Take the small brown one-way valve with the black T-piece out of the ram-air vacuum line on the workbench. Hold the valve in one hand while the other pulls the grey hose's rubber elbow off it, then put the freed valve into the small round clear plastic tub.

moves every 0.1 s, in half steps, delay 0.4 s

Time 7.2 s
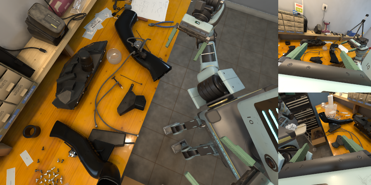C572 R544617327455543422414501550110e600664383 L541586241439517577578495563110e565631143

hold
R496500499
R486502500498502498500
R466506499496504497500
R439510500495506495500
R417520501495508493500e494482503
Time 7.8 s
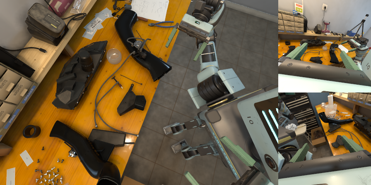C572 R544617327455543422414501550110e600664383 L541586241439517577578495563110e565631143

R399534500495512493500e493478505
R385550502497516492500e491480507
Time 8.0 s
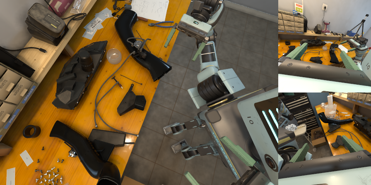C572 R540618327454543422414502552110e599663383 L541586241439517577578495563110e565631143

R378570507499518492500e489474505
R377592511503520492500
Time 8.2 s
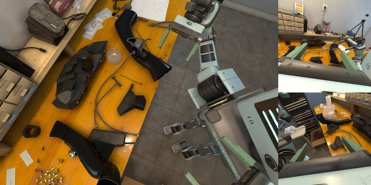C572 R532620327453542422416506554110e598661383 L541586241439517577578495563110e565631143

R383614514507520491500
R395624518511518493500
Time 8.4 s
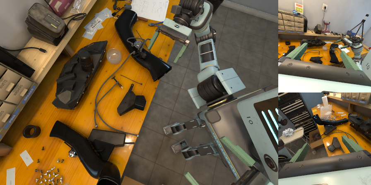C572 R520625327450543424419509558110e597659384 L541586240439517577578495563110e565631143

R412638520515518494500
R434638521517516494500
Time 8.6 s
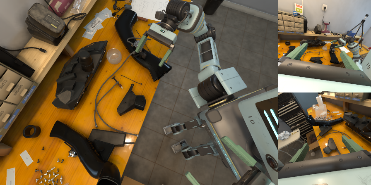C572 R506635328447545428424511563110e596656384 L541587240439517577578495563110e565632143

R455632522519512497500
R469620522519508497500
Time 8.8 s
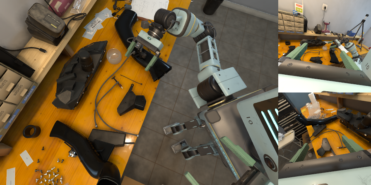C572 R495648330444549433428511568110e594654385 L541586241439517577578495563110e565631143

R483598520515504496500
R492574515512504498500
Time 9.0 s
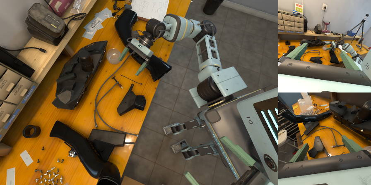C572 R488663332442554440432508573110e593652385 L541586241439517577578495563110e565631143

R497548510508502499500
R499522504
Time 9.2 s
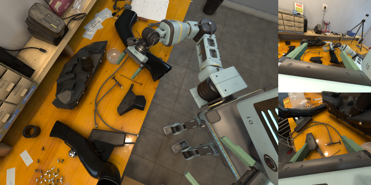C572 R484676334441559445434504575110e592650385 L541586241439517577578495563110e565631143

hold
hold
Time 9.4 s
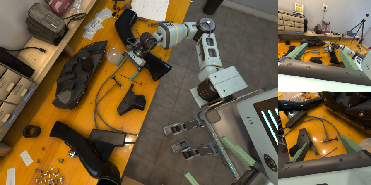C572 R483684336441562448435501576110e591649385 L541586241439517577578495563110e565631143

R500498500502500500476
hold
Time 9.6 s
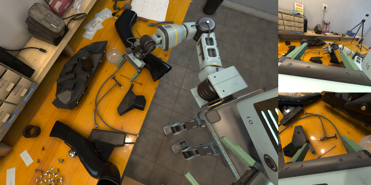C572 R483687336441563449435500576110e591649385 L541586240439517577578495563110e565631143

hold
hold
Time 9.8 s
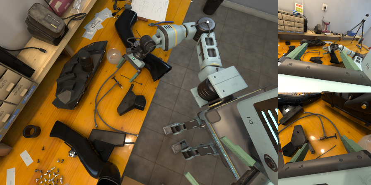C572 R483687336441563449435500576110e591649385 L541586241439517577578495563110e565631143

hold
hold
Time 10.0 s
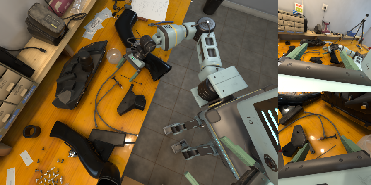C572 R483687336441563450435500576090e591649385 L541586241439517577578495563110e565631143

R493512493500502500460
R482524483500502500460e478502501
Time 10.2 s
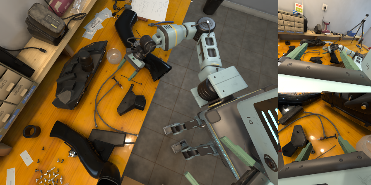C572 R483687336441563450435500576086e591649385 L541586241439517577578495563110e565631143

R471534476500500500460e464502501
R465538473500500500460e452502497
R469536476500500498469
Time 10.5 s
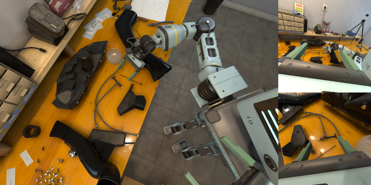C572 R482688336441563450435500576082e590649385 L541586241439517577578495563110e565631143

R477526479
R480516483
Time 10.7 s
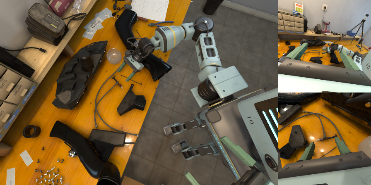C572 R480691333440563450435499576053e586649385 L542586241439517577578496563110e565631143

R487518488
R493510493
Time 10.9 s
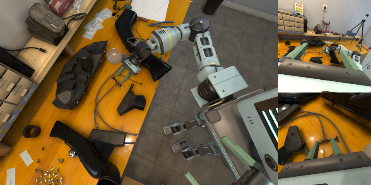C572 R476696331441564450435500576024e581649385 L541587240439517577578495563110e565632143

hold
hold
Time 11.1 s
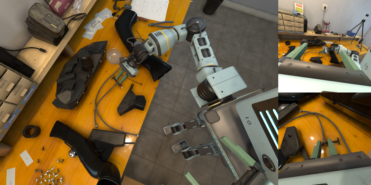C572 R474698329441563450435500576022e578649385 L542586241439517577578495563110e565631143

hold
R500500500500500500478 L491520507493502505460
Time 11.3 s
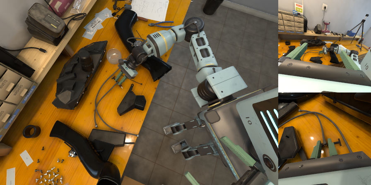C572 R473699328441563450435500576022e576649385 L541586241439517577578495563110e565631143

L480542513484504510460
R498500500 L467568522476508515460
L458586527469510518460
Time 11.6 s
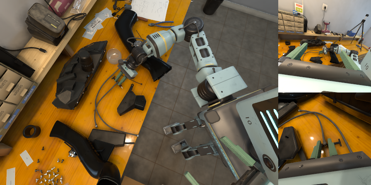C572 R473699328441563450435500576022e576649385 L541586241439517577578495563110e565631143

L453598530467512522460
R500496500 L453600530464512523466
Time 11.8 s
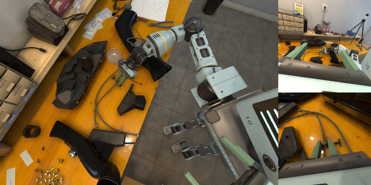C572 R473699328441563450435500576014e576649385 L540589241439518577579500562101e564633143

R500480500498500500500 L452602530464512523500
R502462500 L452602530464512523500
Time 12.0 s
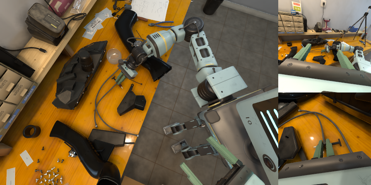C572 R473699328441563450435500576011e576649385 L536597244440522577580510559073e563638143

R502442500496500497500 L452602530464512523500e496522512
R503430494493500495500e502500500 L452600530464510523500
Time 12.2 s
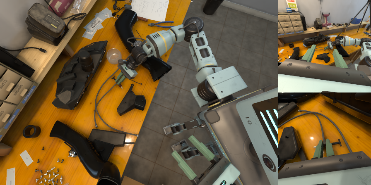C572 R473699328441563450435500576011e576649385 L531607247442527577581524553044e562642144

R505426478489500490500e494504499 L450602529464510523500
R512436459487500488500 L450606529465510521500
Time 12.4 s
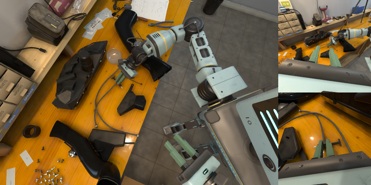C572 R473696328441563450436501576011e577648385 L526619250442532575580538545031e562646145

R518454430482500485500 L450598529467510522500
R521476406478500483500 L451594532469510520500
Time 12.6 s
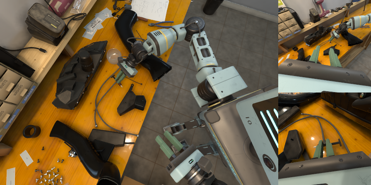C572 R473689328442563449436503576011e578648385 L520629254442536573578551536031e561648147

R524492396478498481500 L451586536476508515500
R525498394476498481500 L450580540484504510500
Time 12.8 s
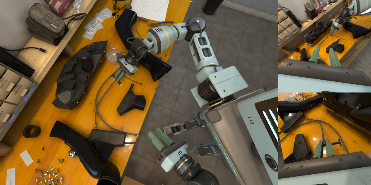C572 R474682325444563446436508576011e576648385 L515641257442541570574562526031e560650149

R523498402478500483500 L454570544493502505500
R522498410480500485500 L458562545
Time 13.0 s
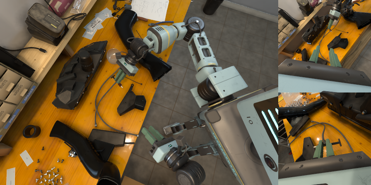C572 R476677316448562442437517576011e573647384 L509651260441545567570570515031e558652153

R517498434486500488500 L465546536
R510500457491500493500 L474534525
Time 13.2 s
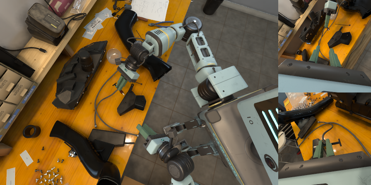C572 R479677305453561437438528573011e568646383 L504660264440547565566575507031e557655158

R505498478494500497500 L488516513e496500516
Le497492506
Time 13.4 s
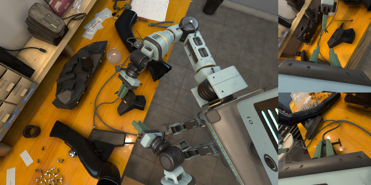C572 R481677295456559432440538571011e564646382 L499668269440548564565576505031e556659163

L500498500
R500502500
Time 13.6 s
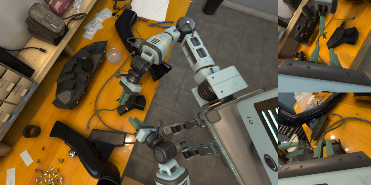C572 R483677288459557429442544569011e561646381 L495673273440548564565576505031e555661167

hold
R500500500
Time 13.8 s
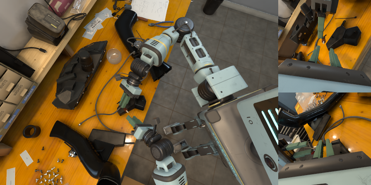C572 R483676286459556428443545568011e561646381 L494674274440547564565576505031e555660167

hold
hold
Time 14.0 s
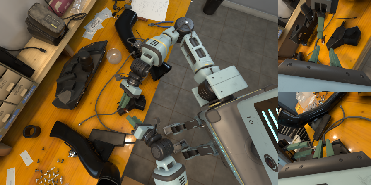C572 R483676286459556428442545568011e561646381 L494674274440547564565576505031e555660167

hold
L486504512500500500491
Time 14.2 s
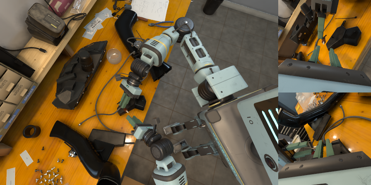C572 R483677286459556428443545568011e561646381 L494674274440547564565576505031e555660167

L474510527
L467514536
L469516536
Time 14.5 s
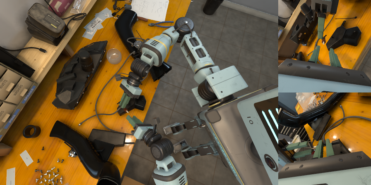C572 R483677286459556428442545568011e561646381 L494674274440547564565576505031e555660167

L475516533
L483512524
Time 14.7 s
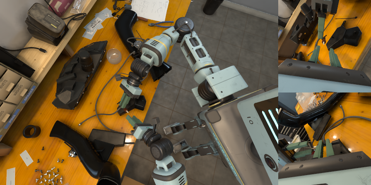C572 R483677286459556428443545568011e561646381 L492674276440547564565576505023e554660171

L492506513
L497502504
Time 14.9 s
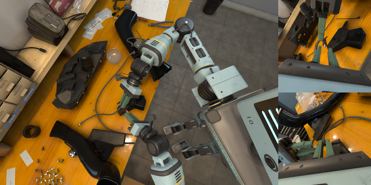C572 R483677286459556428443545568011e561646381 L489676280440547564565576505022e553660175

hold
L500500500
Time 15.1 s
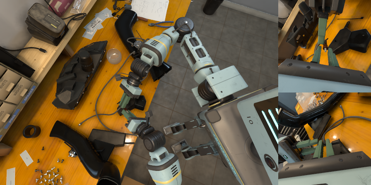C572 R483677286459556428442545568011e561646381 L487678283440547564565576505022e553660179

L500500500500500500477
hold
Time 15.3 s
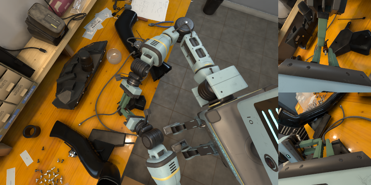C572 R483677286459556428442545568011e561646381 L486678284440547564565576505022e553660180

hold
hold
hold
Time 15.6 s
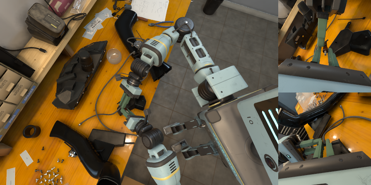C572 R483677286459556428442545568011e561646381 L486678284440547564565576505023e553660180

hold
R497496504
